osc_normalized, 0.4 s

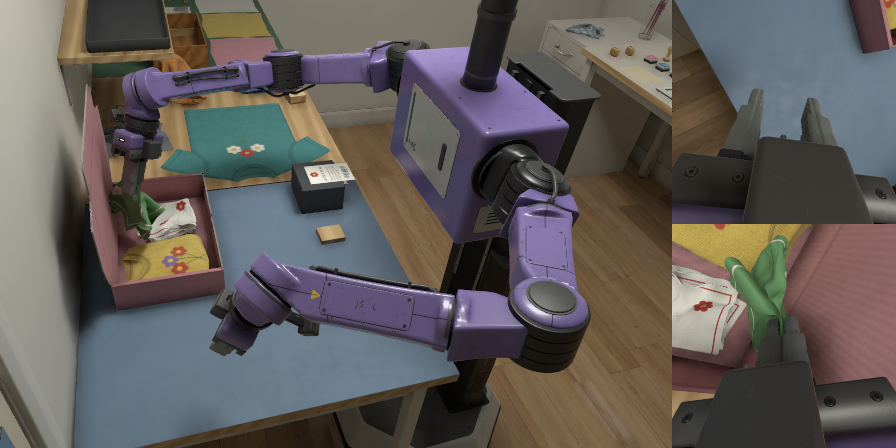R 697 -199 160, 30 28 -91, 66 63 41, 5. L 572 255 186, 24 -42 -87, -57 -79 22, 39. Base. Camera 632 825 896, -28 -71 -64, -95 31 7

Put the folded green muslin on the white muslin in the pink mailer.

[-0.096, -0.113, -0.167, 0.016, -0.013, 0.002, 0.91, 0.000, 0.000, 0.000, 0.000, 0.000, 0.000, 0.17, 0.000, 0.000, 0.000]
